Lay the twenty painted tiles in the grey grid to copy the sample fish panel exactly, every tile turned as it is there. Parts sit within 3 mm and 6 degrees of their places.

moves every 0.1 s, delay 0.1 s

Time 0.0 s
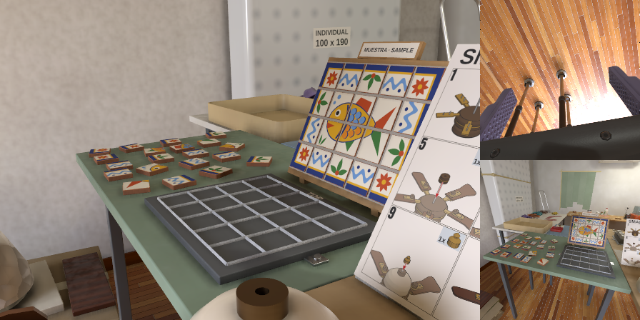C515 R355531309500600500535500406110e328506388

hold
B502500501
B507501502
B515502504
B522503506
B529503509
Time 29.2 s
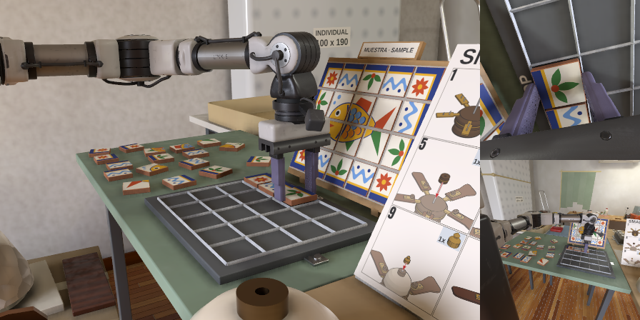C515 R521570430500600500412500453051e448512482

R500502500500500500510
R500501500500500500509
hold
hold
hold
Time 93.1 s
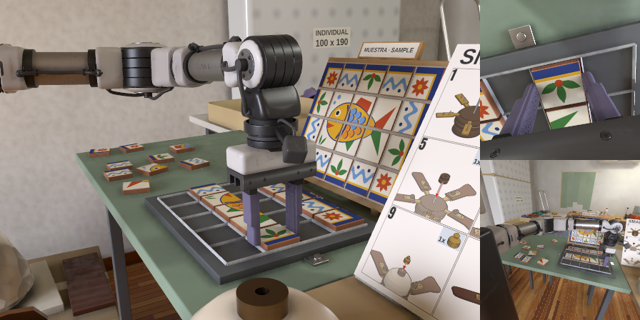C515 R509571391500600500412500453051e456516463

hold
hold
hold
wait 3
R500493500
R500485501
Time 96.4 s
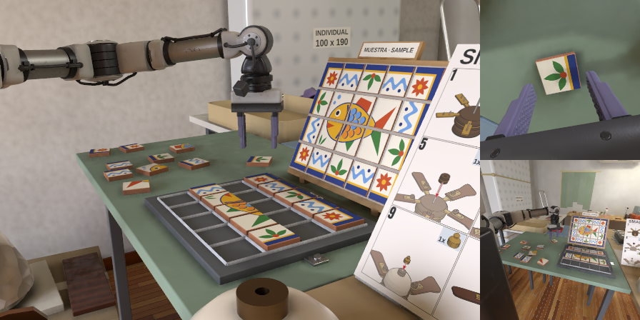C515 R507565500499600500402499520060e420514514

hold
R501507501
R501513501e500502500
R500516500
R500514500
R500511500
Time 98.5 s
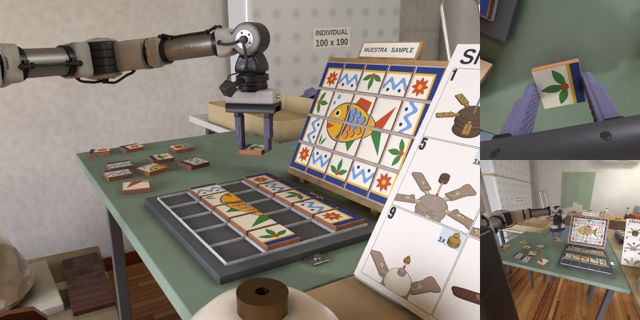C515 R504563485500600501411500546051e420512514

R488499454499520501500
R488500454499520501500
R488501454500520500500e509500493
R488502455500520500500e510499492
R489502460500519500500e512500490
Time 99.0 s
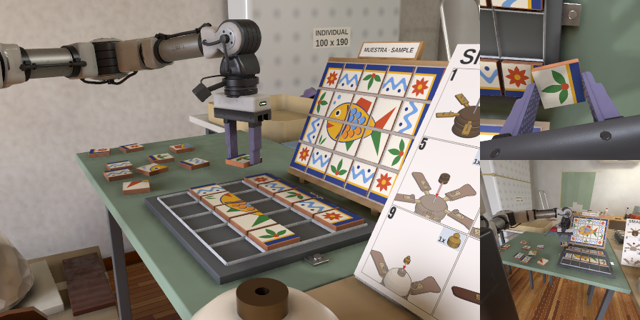C515 R498563459500600501435499576051e425513510

R492502468499517500500e509501492
R494502477499513500500
R496502485500509500500
R498502493
R500500499500501500500
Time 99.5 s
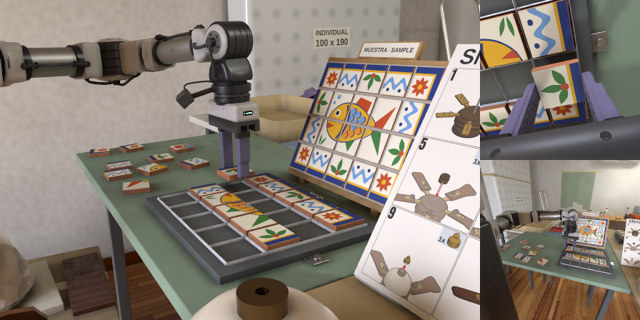C515 R495564448500600501453500588051e429513507

hold
hold
R500505500
R500510500
R500512500
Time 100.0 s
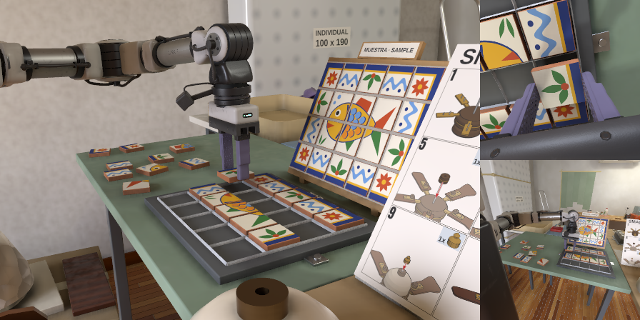C515 R495566448500600500453500588051e429514507

R500511500
R500508500
R500505500
R500503500
R500502500500500500510
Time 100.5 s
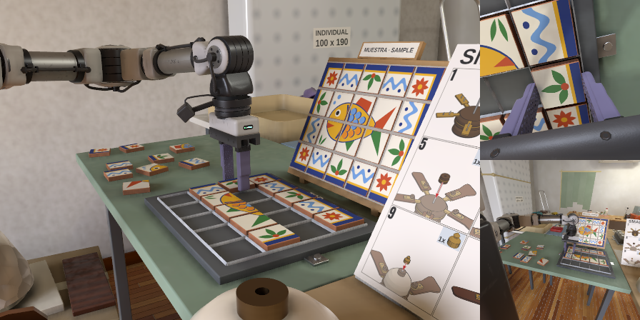C515 R495570448500600500453500588051e428517507

R500501500500500500509
hold
hold
hold
hold
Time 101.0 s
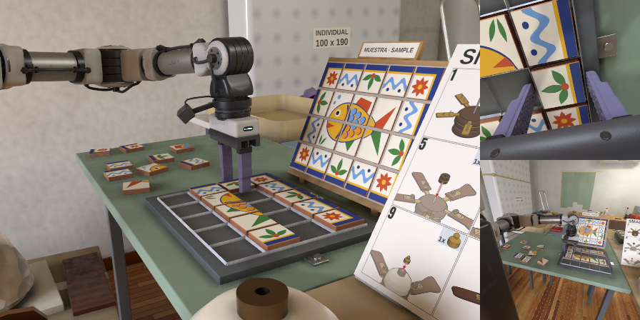C515 R495571448500600500453500588060e428517507

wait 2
R500492500
R499485502
R497482509
R493482518e487489512
R489485529e480492517
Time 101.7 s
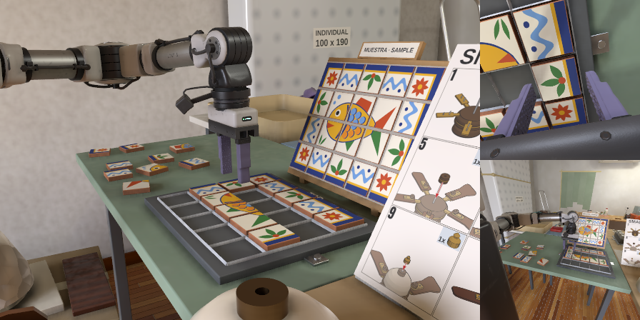C515 R494564451500600500453500588060e426513510

R485489538e473495521
R483494546e466497524
R481496550e463500523
R480498552e460501522
R480500551e461501519
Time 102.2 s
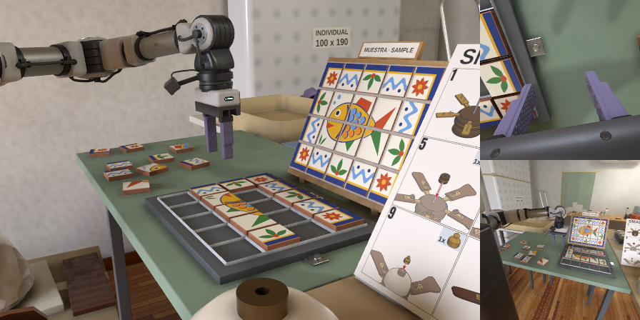C515 R485560474500600500453500588060e407512522

R480501551e462501516
R480500552e464499513
R480500552
R481500552
R481501552
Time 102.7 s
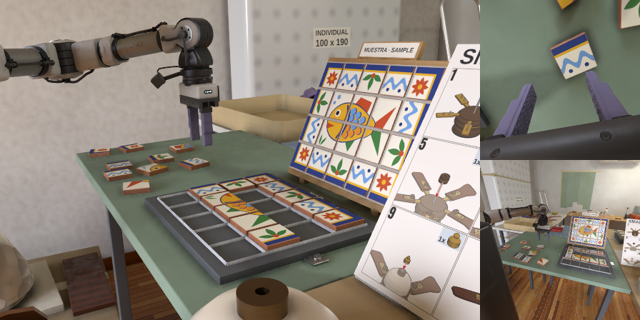C515 R473560502500600500453500588060e386513528

R480503551e471500505
R480506551e471498504
R481508550
R483509544
R486508536
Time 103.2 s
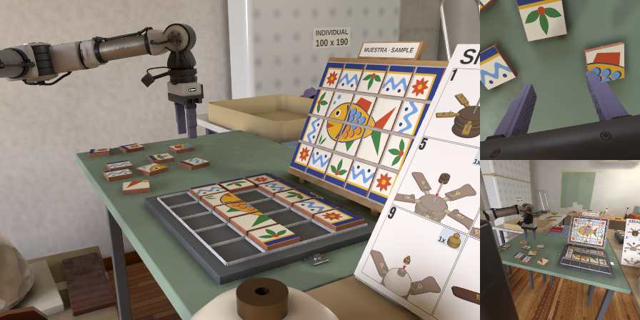C515 R462563529500600500453500588060e372515530

R490506526
R494504517
R497502508
hold
R500500500
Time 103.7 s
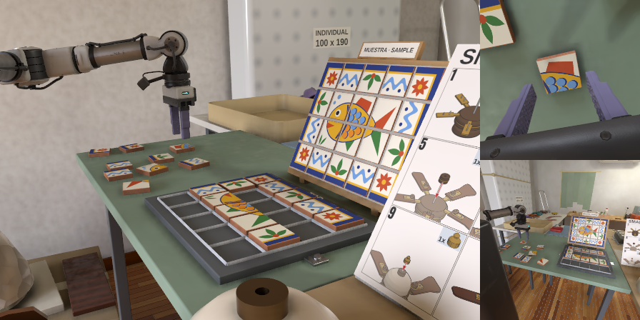C515 R457565539500600500453500588060e369516530

hold
R501501500
R500507500
R500513499e501502500
R500515499
R500514500
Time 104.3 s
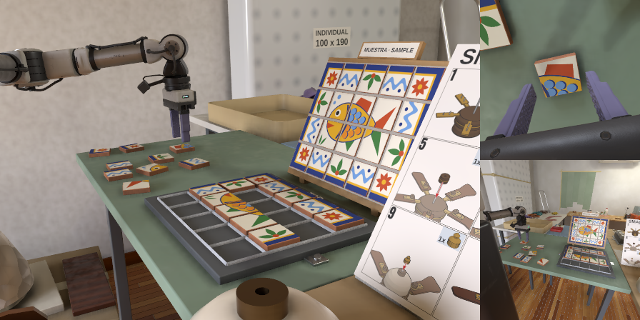C515 R458569539500600500453500588060e369517530

R500511500
R500507500
R500504500
R500502500501500500487
hold
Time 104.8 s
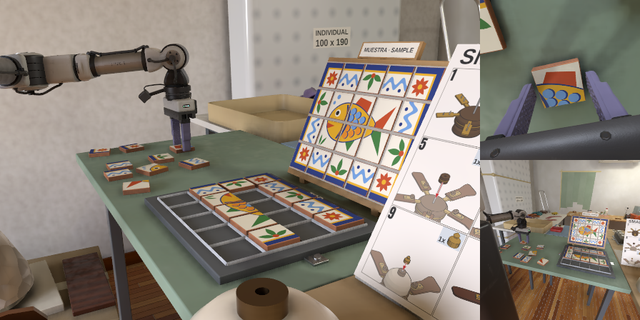C515 R457573539500600500453500588060e369519530

hold
hold
hold
hold
R500499500
R500492500500500500494
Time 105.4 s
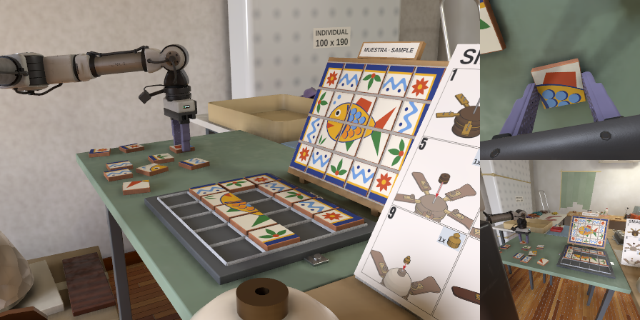C515 R457574539500600501453499588051e369519530

R500485499500499500500
R503482492500492500500
R507482483500484500500
R511485472500475500500e513493500
R515489464499468500500e518496499
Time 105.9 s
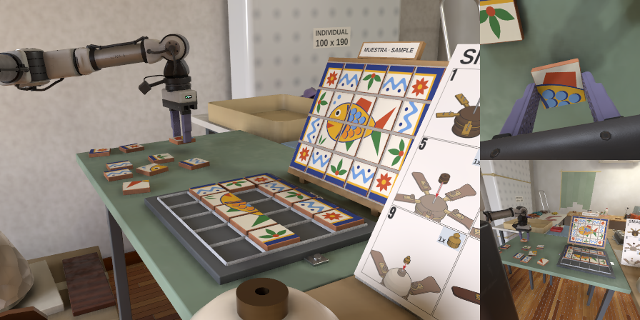C515 R460566534500600501438499579051e372515530

R517492458499466500500e523499498
R519496454500465500500e526501497
R520499452500465500500e529500496
R520500452500465500500e529501495
R519500452500464500500e532501493
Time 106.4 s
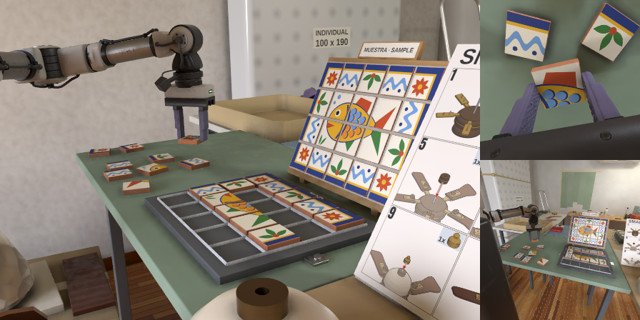C515 R470563510499600501403499526051e386515528

R519499451499464500500e531502492
R519500452499464500500e533501490
R520500452500465500500
R520500452500465500500
R520500452500464499500
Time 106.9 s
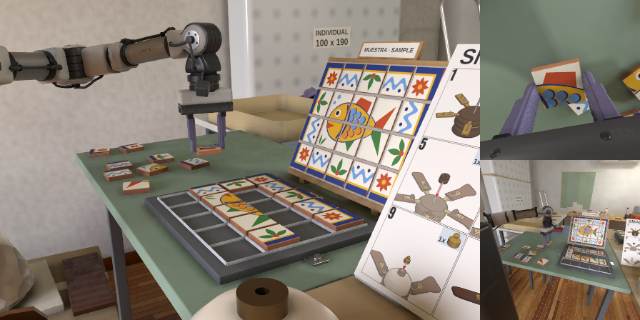C515 R482563484499600500408499461051e405516522

R519500452500464499500e534500482
R519500452499465500500e535499479
R520500452499465500500e537500475
R520500452500464500500e536501473
R520500452500464500500e535499471
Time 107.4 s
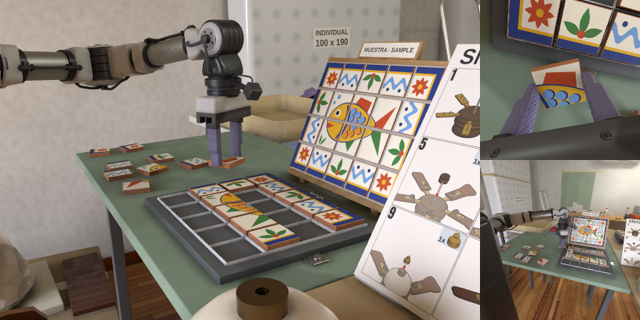C515 R493563458499600500452499412051e425516510

R519500452500465499500
R519501452500465499500
R519501453499465500500
R517502459499466500500e524501468
R514503467500469500500e518497474
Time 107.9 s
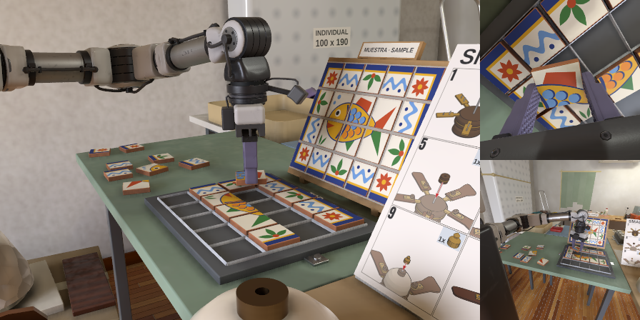C515 R504563432499600499516500401051e442517492

R510502476500476500500e513498480
R506501484500484499500
R503500493500492499500
R501500498
hold
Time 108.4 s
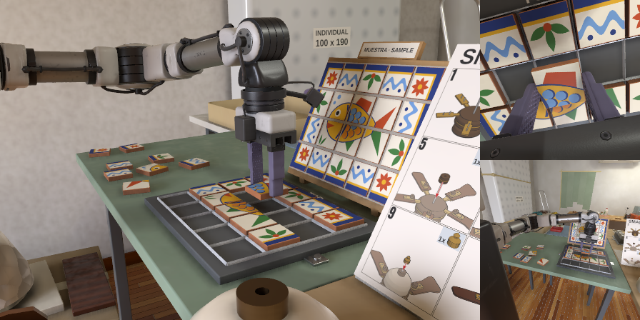C515 R508564423500600500547500412051e446516486

R500500500
R500501500
R500505500
R500510500
R500512500
R499511500
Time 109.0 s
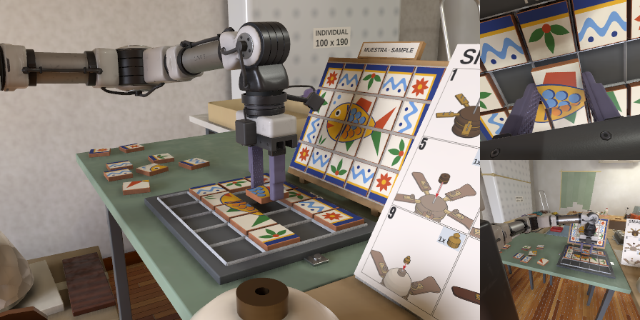C515 R509567423500600500547500412051e446518486

R499508501
R500506501
hold
R500502499500500500510
R500501499500500500509
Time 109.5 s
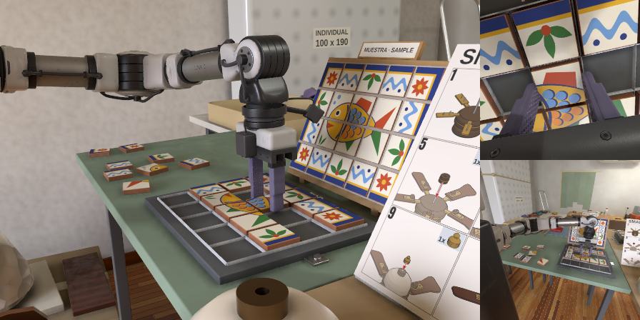C515 R508571423500600500547500412051e445520486

hold
hold
hold
hold
R500492500
R499485502
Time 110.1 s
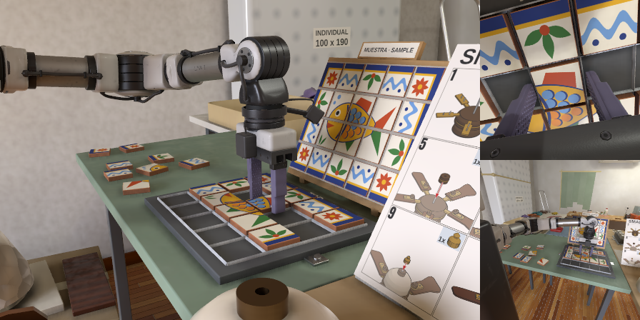C515 R508571423500600500547500412060e445520486

R496482509500505500500
R492482518500511500500e492489515
R487485528500517500500e485491524
R483489537500521500500e478496531
R479494544500522500500e472498536
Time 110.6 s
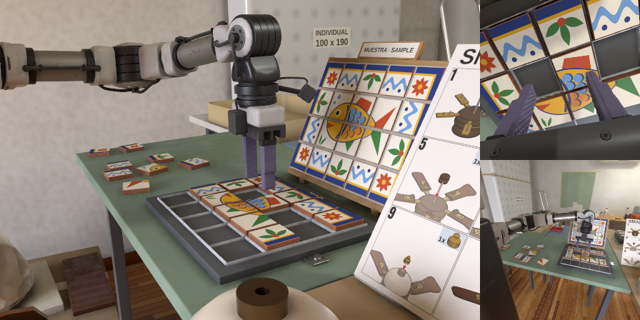C515 R504562432500600500529500404060e439516496

R477497548500522500500e467501537
R476498550500523501500e465501535
R477499550500523501500e462501533
R477501550501523501500e463501529
R477500550501523500500e462501526
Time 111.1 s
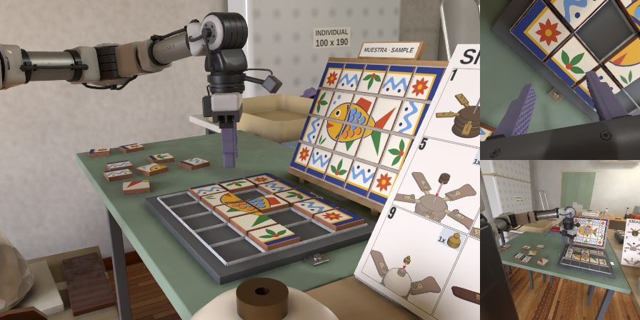C515 R491560458500600499487499401060e419516514

R476502549500523500500e460502524
R476503550500523500500
R477506550500523501500
R478507548500522501500
R480508542501522500500e464503512
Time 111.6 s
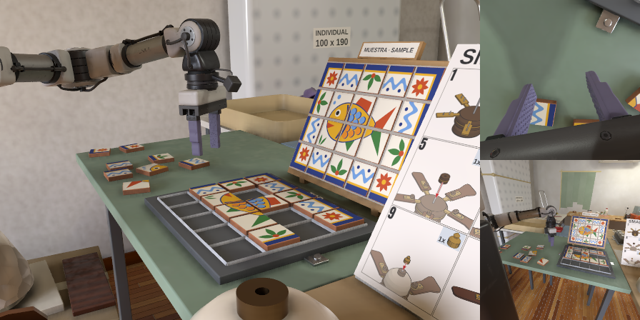C515 R477562485499600499446499416060e396519525

R483508535501520500500e470499509
R488506525501515500500
R493504516500510500500
R497502508500505501500
hold
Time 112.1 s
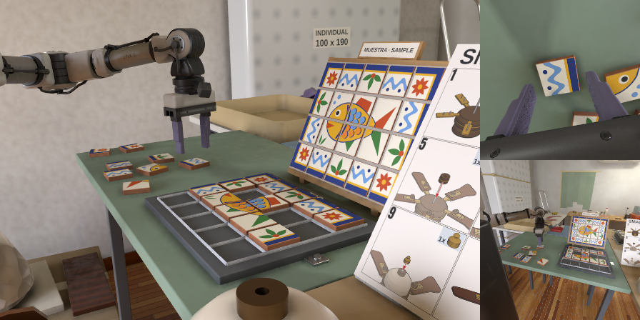C515 R470565500500600500425499434060e386519528

R500500500
hold
R500501500
R500507500
R500513499
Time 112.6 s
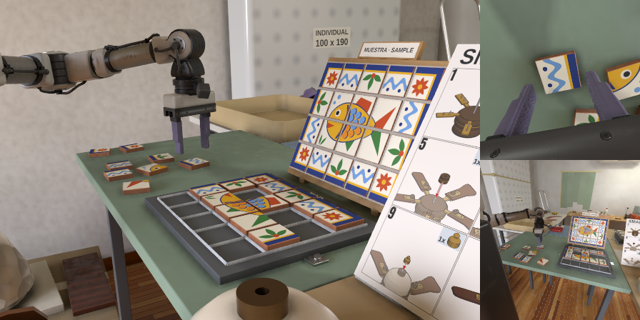C515 R470566500499600500424499434060e386520528

R500515499
R501514500500500499500
R500511501
R500507500
R500504500
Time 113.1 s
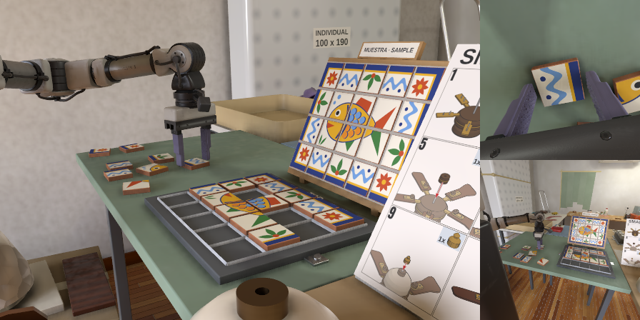C515 R470573500500600500424500435060e385524528

hold
R500501500
R500500500500500500487
hold
hold
hold
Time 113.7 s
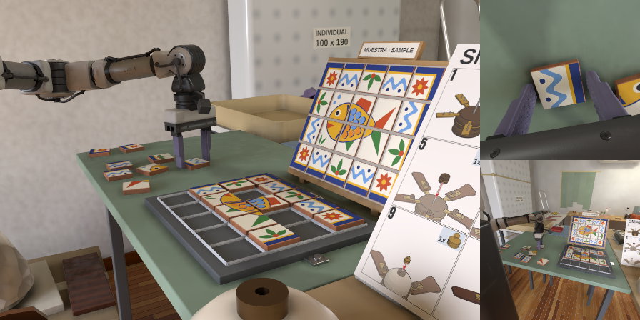C515 R470574500500600500424500435051e385524527

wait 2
R500499500500500500494
R500492500
R501485498
R504482492500497500500
R507483484500492500500e514490498
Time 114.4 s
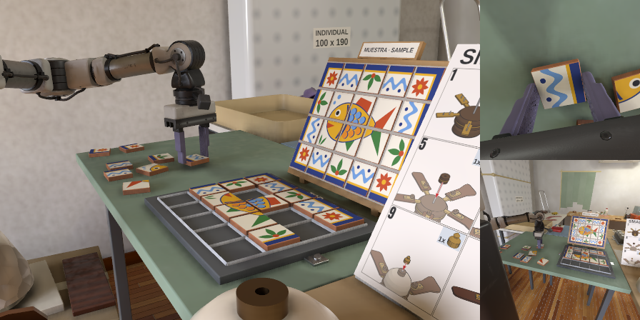C515 R470569499500600500425500434051e387522527

R512485474500488500500e523490495
R516489465500485500500e530493492
R520493458500484500500e537495488
R522496455500484500500
R522498454500484500500
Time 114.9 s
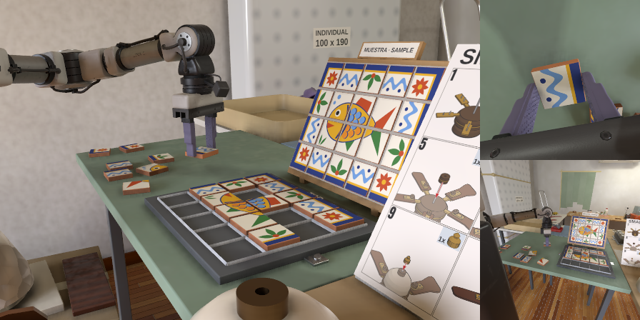C515 R479563482499600500444500417051e404518523

R522499454499483500500
R522500454499483500500e536498479
R522500454500484499500
R522500454500484499500
R522500453500484500500
